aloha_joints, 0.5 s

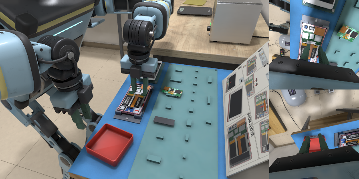R joints 148 54 -112 138 95 -77 73, 376 -208 70, 9 2 -100, -15 99 0, 29. L joints 125 16 -92 104 93 -89 6, 445 10 45, 0 0 -100, 99 14 0, 28. Torso joints 336. Base. Camera 689 -484 468, -37 70 -61, 89 45 -4
[2.178, 0.279, -1.601, 1.812, 1.616, -1.545, 0.105, 0.25, 2.584, 0.942, -1.949, 2.409, 1.660, -1.346, 1.271, 0.26, 0.336, 0.000, 0.000, 0.000]

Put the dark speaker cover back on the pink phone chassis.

[2.150, 0.021, -1.602, 1.241, 1.604, -1.550, -0.215, 0.69, 2.581, 0.941, -1.951, 2.409, 1.656, -1.344, 1.273, 0.27, 0.337, 0.000, 0.000, 0.000]
